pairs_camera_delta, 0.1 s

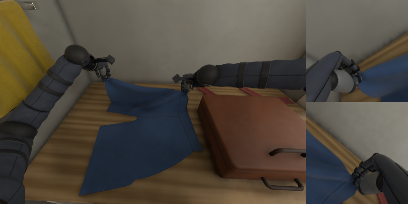R 167 -59 610, -1 59 81, -5 -81 59, 0, tips 18 48 121, 21 61 127, 4 53 124, -12 50 122, -28 52 109. L -245 -125 609, -1 59 81, 2 81 -59, 0, tips 18 -47 121, 21 -60 127, 5 -53 124, -12 -50 122, -27 -52 109. Base. Head 6 43. Camera 1297, 0 -73 -68

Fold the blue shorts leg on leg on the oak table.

R: position x=+1 y=-2 z=+2 thumb thumb_x=+3 thumb_y=+32 thumb_z=-21 index index_x=-2 index_y=-29 index_z=-13 middle middle_x=+0 middle_y=-7 middle_z=-4 ring ring_x=+0 ring_y=+0 ring_z=+0 little little_x=+0 little_y=+0 little_z=+0 | L: position x=+1 y=-2 z=+3 thumb thumb_x=+3 thumb_y=-31 thumb_z=-20 index index_x=-2 index_y=+28 index_z=-13 middle middle_x=+0 middle_y=+9 middle_z=-4 ring ring_x=+0 ring_y=+0 ring_z=+0 little little_x=+0 little_y=+0 little_z=+0 | base forward=-2 left=+0 turn_left=+0.1
